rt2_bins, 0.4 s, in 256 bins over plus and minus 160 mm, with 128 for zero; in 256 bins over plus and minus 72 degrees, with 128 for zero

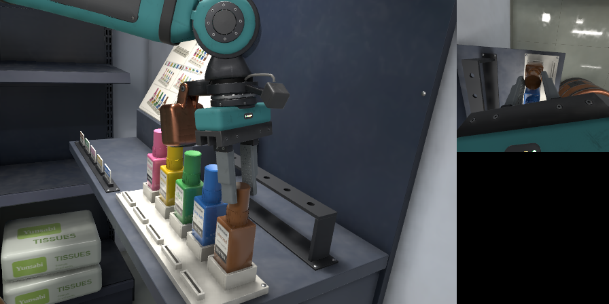R 755 -241 955, 13 -16 -98, -77 -64 0, 35. Camera 650 -708 1165, 17 94 -31, 99 -15 9

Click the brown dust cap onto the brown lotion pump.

0 127 128 128 128 127 128 154
